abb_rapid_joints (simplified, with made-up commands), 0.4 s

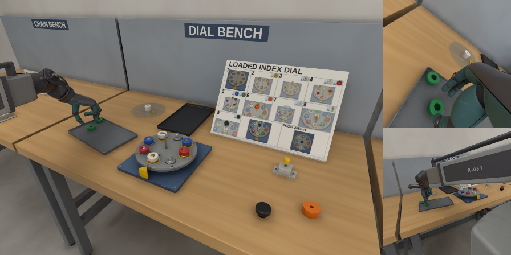R joints -26 81 80 -27 -54 49, 661 231 51, 0 0 -100, 98 -22 0, 42, tips 15 19 122, 24 76 123, 6 76 123, -9 31 78, -18 33 70. Torso joints 618. Base. Camera 138 -590 494, 74 45 -50, 50 -86 -3
MoveAbsJ [-25.6,81.2,80.2,-27.5,-53.8,49.2], v10, fine, tool0;
g_MoveTo 41.6;
Set_thumb [15.0,19.2,122.0];
Set_index [23.6,75.8,122.9];
Set_middle [6.5,75.7,123.4];
Set_ring [-8.8,31.4,78.5];
Set_little [-18.3,32.5,70.2];
Set_torso [617.6];
Set_base [0.0,0.0,0.0];

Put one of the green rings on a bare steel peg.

MoveAbsJ [-25.4,81.1,79.9,-27.3,-53.7,48.9], v10, fine, tool0;
g_MoveTo 41.4;
Set_thumb [15.0,18.9,122.0];
Set_index [23.6,75.9,122.9];
Set_middle [6.4,75.8,123.4];
Set_ring [-8.8,31.2,78.0];
Set_little [-17.9,32.1,70.3];
